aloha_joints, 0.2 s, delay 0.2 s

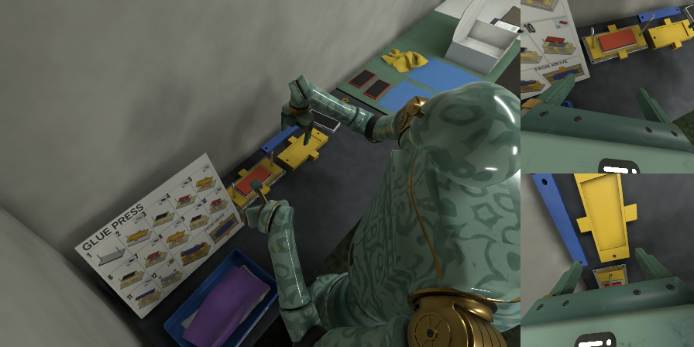R joints 9 39 14 107 156 154 56, 369 -461 126, 1 0 -100, -86 51 -1, 96. L joints 35 5 -49 111 64 -104 33, 414 -88 182, 28 -56 -78, -89 -46 1, 110. Torso joints 382. Base. Camera 315 383 992, 13 -59 -80, -98 -21 0
[0.618, 0.079, -0.853, 1.930, 1.123, -1.815, 0.576, 1.00, 0.160, 0.687, 0.237, 1.868, 2.727, 2.690, 0.982, 0.87, 0.382, 0.000, 0.000, 0.000]

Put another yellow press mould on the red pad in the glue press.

[0.618, 0.079, -0.854, 1.929, 1.121, -1.814, 0.575, 1.00, 0.037, 0.589, 0.472, 1.791, 2.695, 2.566, 0.800, 0.87, 0.383, 0.000, 0.000, 0.000]
